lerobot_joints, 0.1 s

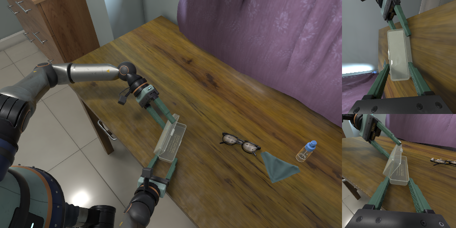R joints 91 -8 -127 80 -45 -17 -31, 438 257 763, 26 89 -38, 96 -28 0, 52. L joints -27 62 28 105 -65 52 -137, 439 372 809, 65 -61 -46, -47 15 -87, 53. Torso joints 197. Camera 488 -105 1508, -5 59 -80, 100 5 -2
{"right_j1.pos": 90.7, "right_j2.pos": -8.2, "right_j3.pos": -127.1, "right_j4.pos": 79.7, "right_j5.pos": -44.9, "right_j6.pos": -17.1, "right_j7.pos": -31.1, "right_grip.pos": 65, "left_j1.pos": -26.7, "left_j2.pos": 61.8, "left_j3.pos": 27.8, "left_j4.pos": 104.7, "left_j5.pos": -64.6, "left_j6.pos": 52.1, "left_j7.pos": -137.0, "left_grip.pos": 66, "t1.pos": 197.5}

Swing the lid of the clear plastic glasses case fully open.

{"right_j1.pos": 91.2, "right_j2.pos": -8.6, "right_j3.pos": -127.7, "right_j4.pos": 80.0, "right_j5.pos": -43.7, "right_j6.pos": -18.0, "right_j7.pos": -31.4, "right_grip.pos": 81, "left_j1.pos": -26.9, "left_j2.pos": 61.6, "left_j3.pos": 28.2, "left_j4.pos": 104.7, "left_j5.pos": -64.4, "left_j6.pos": 52.0, "left_j7.pos": -136.5, "left_grip.pos": 53, "t1.pos": 197.4}
